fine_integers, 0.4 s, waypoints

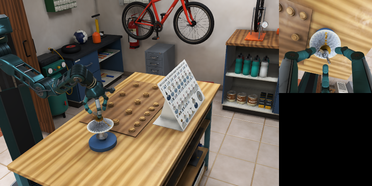R 541 330 200, 1 0 -100, 28 -96 1, 62, tips 0 -39 153, 34 20 153, -34 20 153. Base. Camera 1623 -67 849, -77 46 -45, 54 84 -7
54055,33008,19985,31066,4367,72,6194,0,-3902,15271,3378,1950,15292,-3445,1989,15262,0,0,0

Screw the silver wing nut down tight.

54046,33076,19468,30919,5619,-13,6171,0,-3850,15285,3398,2027,15305,-3394,2009,15256,-10,0,3
